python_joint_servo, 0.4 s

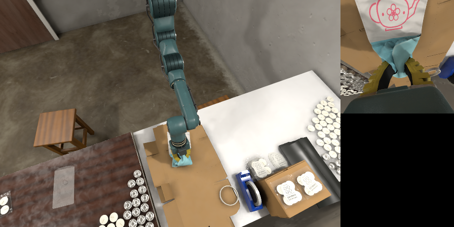R joints 97 10 60 25 2 -74 -6, -118 -548 822, 0 -35 -94, 100 -2 0, 3. Torso joints 276. Base. Camera -223 -742 1703, 14 45 -88, 94 -35 -3
arm.servo_j([1.693, 0.174, 1.039, 0.428, 0.043, -1.287, -0.109])
arm.gripper.move(0.003)
torso.move(0.276)
base.move(0.000, 0.000, 0.000)

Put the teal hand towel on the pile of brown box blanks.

arm.servo_j([1.685, 0.229, 0.973, 0.397, 0.039, -1.238, -0.101])
